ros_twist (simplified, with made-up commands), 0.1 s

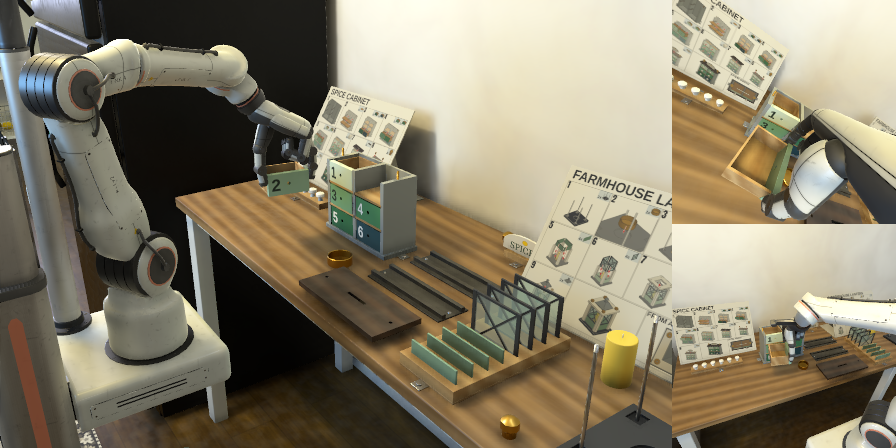R 467 157 192, 1 2 -100, 98 -18 0, 63, tips 21 9 177, 22 123 178, 9 63 89, -15 60 80, -31 59 72. Base. Camera -218 -1162 694, 48 78 -39, 85 -53 -2

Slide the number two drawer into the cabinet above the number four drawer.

twist: {linear: {x: -0.023, y: -0.082, z: 0.053}, angular: {x: -0.02, y: 0.02, z: -0.71}}
gripper: {position: 0.048}
thumb: {thumb_x: 0.000, thumb_y: 0.000, thumb_z: 0.000}
index: {index_x: 0.000, index_y: 0.000, index_z: 0.000}
middle: {middle_x: 0.000, middle_y: 0.000, middle_z: 0.000}
ring: {ring_x: 0.000, ring_y: 0.000, ring_z: 0.000}
little: {little_x: 0.000, little_y: 0.000, little_z: 0.000}
cmd_vel: {linear: {x: 0.000, y: 0.000}, angular: {z: 0.00}}
